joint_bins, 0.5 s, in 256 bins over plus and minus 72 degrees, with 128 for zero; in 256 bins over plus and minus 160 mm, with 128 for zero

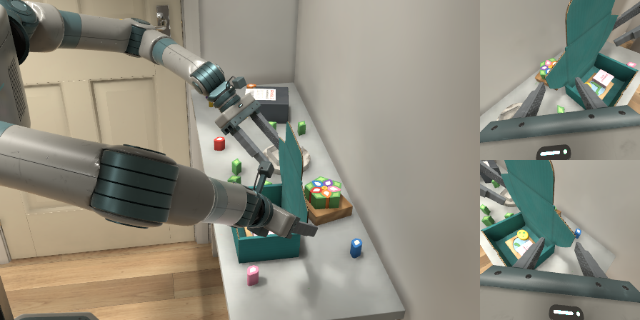R joints 100 33 -134 102 9 -15 -86, 722 -88 923, 53 55 -64, 72 -70 0, 76. L joints 54 51 -68 112 42 -46 -148, 695 176 924, 64 -43 -64, -56 -83 0, 76. Torso joints 746. Base. Camera 562 -1091 1777, 3 83 -56, 100 -4 0

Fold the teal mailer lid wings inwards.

128 125 127 125 129 129 129 88 130 125 127 125 129 128 127 88 128 128 128 128
